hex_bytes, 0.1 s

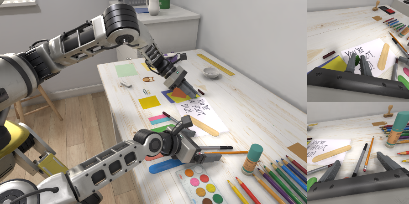R 153 468 423, 81 45 37, 45 -9 -89, 110. L 159 441 669, 74 58 -35, -43 0 -90, 15. Camera 488, 0 58 81, 100 1 0

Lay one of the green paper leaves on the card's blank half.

80080080080080080000087C8C38A083F8017D4DCF
